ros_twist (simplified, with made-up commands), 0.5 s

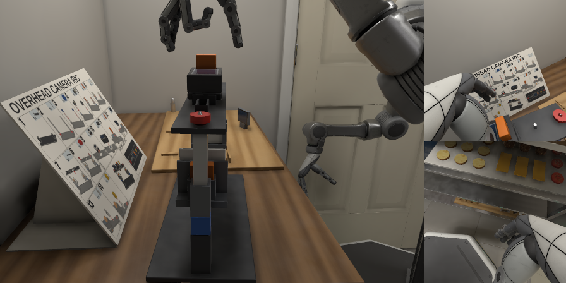R 300 -20 556, -62 1 -78, 73 36 -58, 104, tips 9 -10 133, 25 112 135, 7 113 135, -11 113 131. L 363 694 1148, 13 -24 -96, -82 -57 3, 104, tips 9 10 133, 25 -112 135, 7 -111 135, -11 -43 71. Base. Camera 7 1220 1177, 51 -79 -33, -84 -54 0

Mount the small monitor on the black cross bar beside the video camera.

right_twist: {linear: {x: 0.000, y: 0.000, z: 0.000}, angular: {x: 0.00, y: 0.00, z: 0.00}}
right_gripper: {position: 0.104}
right_thumb: {thumb_x: 0.000, thumb_y: 0.000, thumb_z: 0.000}
right_index: {index_x: 0.000, index_y: 0.000, index_z: 0.000}
right_middle: {middle_x: 0.000, middle_y: 0.000, middle_z: 0.000}
right_ring: {ring_x: 0.000, ring_y: 0.000, ring_z: 0.000}
left_twist: {linear: {x: 0.006, y: -0.016, z: 0.026}, angular: {x: 0.01, y: 0.01, z: -0.08}}
left_gripper: {position: 0.088}
left_thumb: {thumb_x: 0.003, thumb_y: -0.022, thumb_z: 0.002}
left_index: {index_x: 0.000, index_y: 0.022, index_z: 0.001}
left_middle: {middle_x: 0.001, middle_y: 0.017, middle_z: -0.001}
left_ring: {ring_x: 0.000, ring_y: 0.000, ring_z: 0.000}
cmd_vel: {linear: {x: 0.000, y: 0.000}, angular: {z: 0.000}}
